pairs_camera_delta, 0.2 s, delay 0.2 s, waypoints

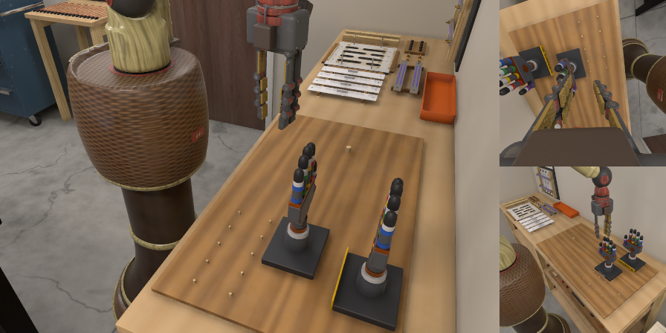R 46 -102 707, 1 82 58, -82 -33 47, 40. Base. Camera 693, 0 -81 -58

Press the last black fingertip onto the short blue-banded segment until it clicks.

position x=-51 y=-38 z=+48 rotation rx=+0.4 ry=-0.5 rz=-0.2 grip=+29 | base forward=+1 left=+0 turn_left=+0.0
